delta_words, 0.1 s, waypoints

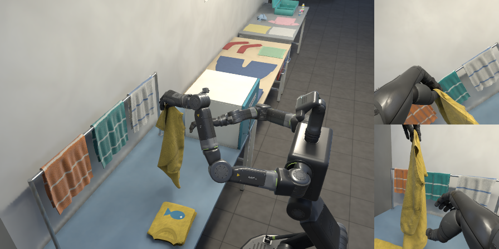R 38 1040 1372, -60 68 -41, -80 -49 36, 59, tips 15 10 124, 21 84 125, 4 84 125, -13 84 122, -28 86 109. L -109 805 1292, -44 82 38, 71 57 -41, 0, tips 12 -45 123, 22 -50 126, 4 -53 127, -13 -47 122, -28 -49 109. Base. Camera 1439, -1 58 82, 100 2 0

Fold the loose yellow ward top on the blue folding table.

R left 11 up 2 near 4 tipnear 8 cw 3 tipright 2 close 1t500500500i501500500m500499500r500500500l500500500 L right 0 tipaway 0t509458473i496527485m502517491r500499500l500499500 B500500500
